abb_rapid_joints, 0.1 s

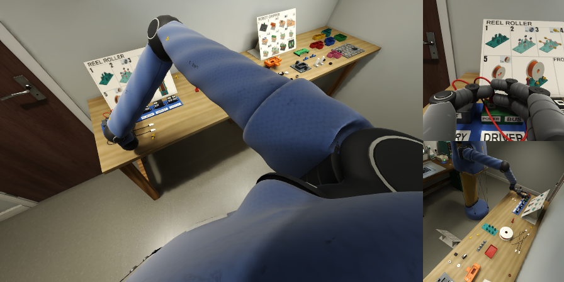R joints 92 -2 -137 89 -53 -84 -78, 942 86 922, 100 1 -8, 0 -100 -4, 0, tips 0 -13 159, 15 4 160, -15 10 160. Torso joints 755. Base. Camera 121 -38 1559, 50 -29 -82, -50 -87 0
MoveAbsJ [91.5,-1.9,-136.9,89.4,-53.5,-83.8,-77.6], vmax, fine, tool0;
g_MoveTo 0.0;
Set_thumb [0.0,-12.9,159.2];
Set_index [15.2,3.6,159.8];
Set_middle [-15.2,10.0,160.2];
Set_torso [754.5];
Set_base [0.0,0.0,0.0];

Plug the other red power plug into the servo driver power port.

MoveAbsJ [91.5,-2.2,-137.3,89.1,-53.2,-83.6,-77.5], vmax, fine, tool0;
Set_thumb [0.0,-5.7,155.0];
Set_index [15.2,-0.5,157.4];
Set_middle [-15.2,4.1,157.2];
Set_base [0.1,0.1,0.0];
